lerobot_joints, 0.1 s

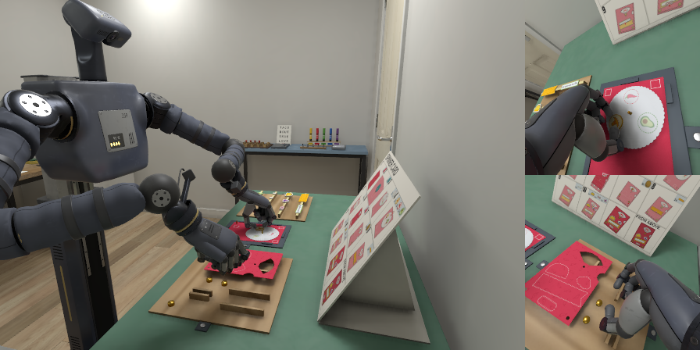R joints 38 52 -45 109 60 -62 39, 521 -183 59, -16 32 -93, 97 20 -9, 17, tips 17 25 106, 17 70 107, 7 44 75, -10 40 66, -21 39 60. L joints 55 33 -81 111 23 -101 105, 497 139 5, 0 0 -100, -83 -55 0, 9, tips 17 -30 107, 18 -64 108, 6 -44 73, -10 -40 66, -21 -39 59. Torso joints 677. Camera 798 -727 412, -31 92 -24, 95 31 -2
{"right_j1.pos": 37.7, "right_j2.pos": 51.7, "right_j3.pos": -45.3, "right_j4.pos": 108.7, "right_j5.pos": 59.6, "right_j6.pos": -61.9, "right_j7.pos": 38.7, "right_grip.pos": 18, "right_thumb_x.pos": 17.2, "right_thumb_y.pos": 24.5, "right_thumb_z.pos": 106.2, "right_index_x.pos": 17.1, "right_index_y.pos": 69.6, "right_index_z.pos": 107.3, "right_middle_x.pos": 6.6, "right_middle_y.pos": 43.7, "right_middle_z.pos": 74.7, "right_ring_x.pos": -9.8, "right_ring_y.pos": 40.2, "right_ring_z.pos": 65.9, "right_little_x.pos": -21.3, "right_little_y.pos": 39.2, "right_little_z.pos": 59.5, "left_j1.pos": 54.5, "left_j2.pos": 33.2, "left_j3.pos": -80.5, "left_j4.pos": 111.0, "left_j5.pos": 23.3, "left_j6.pos": -101.4, "left_j7.pos": 104.8, "left_grip.pos": 9, "left_thumb_x.pos": 17.0, "left_thumb_y.pos": -29.9, "left_thumb_z.pos": 106.7, "left_index_x.pos": 17.6, "left_index_y.pos": -63.6, "left_index_z.pos": 108.3, "left_middle_x.pos": 6.2, "left_middle_y.pos": -43.6, "left_middle_z.pos": 73.3, "left_ring_x.pos": -10.1, "left_ring_y.pos": -40.4, "left_ring_z.pos": 65.6, "left_little_x.pos": -21.2, "left_little_y.pos": -39.2, "left_little_z.pos": 59.3, "t1.pos": 676.6}

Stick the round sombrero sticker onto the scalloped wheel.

{"right_j1.pos": 37.7, "right_j2.pos": 51.7, "right_j3.pos": -45.3, "right_j4.pos": 108.7, "right_j5.pos": 59.6, "right_j6.pos": -61.9, "right_j7.pos": 38.7, "right_grip.pos": 18, "right_thumb_x.pos": 17.5, "right_thumb_y.pos": 24.3, "right_thumb_z.pos": 106.2, "right_index_x.pos": 16.8, "right_index_y.pos": 68.8, "right_index_z.pos": 107.2, "right_middle_x.pos": 6.6, "right_middle_y.pos": 43.7, "right_middle_z.pos": 74.8, "right_ring_x.pos": -9.8, "right_ring_y.pos": 40.2, "right_ring_z.pos": 66.0, "right_little_x.pos": -21.1, "right_little_y.pos": 39.2, "right_little_z.pos": 59.6, "left_j1.pos": 54.4, "left_j2.pos": 33.4, "left_j3.pos": -80.5, "left_j4.pos": 111.0, "left_j5.pos": 23.2, "left_j6.pos": -101.2, "left_j7.pos": 104.8, "left_grip.pos": 7, "left_thumb_x.pos": 17.0, "left_thumb_y.pos": -30.8, "left_thumb_z.pos": 106.7, "left_index_x.pos": 17.5, "left_index_y.pos": -62.0, "left_index_z.pos": 107.7, "left_middle_x.pos": 6.1, "left_middle_y.pos": -43.9, "left_middle_z.pos": 73.8, "left_ring_x.pos": -10.2, "left_ring_y.pos": -40.4, "left_ring_z.pos": 66.0, "left_little_x.pos": -20.9, "left_little_y.pos": -39.3, "left_little_z.pos": 59.6, "t1.pos": 676.5}
